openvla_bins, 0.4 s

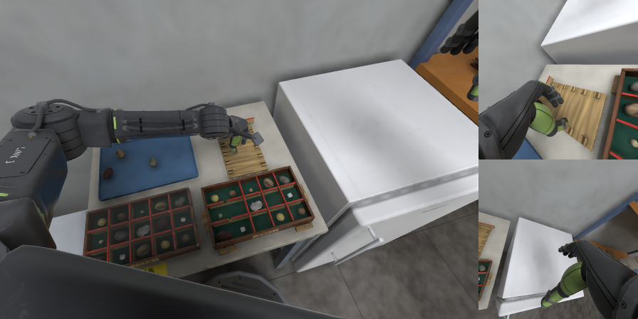R 344 -142 355, 0 56 83, 20 -81 55, 96, tips 15 -12 123, 21 106 124, 4 106 125, -13 107 122, -28 104 102. L -4 -45 727, -1 57 82, -41 75 -52, 30, tips 15 -24 124, 24 -69 125, 6 -69 125, -10 -40 66, -21 -39 60. Base. Head 12 56. Camera 659, 0 -56 -83

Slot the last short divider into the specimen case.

128 128 128 128 128 128 255 128 128 128 128 128 128 128 128 128 128 128 128 128 128 128 122 89 154 129 96 80 80 128 128 128 128 128 128 128 128 128 128 128 128 128 128 128 128 128 128 128 128
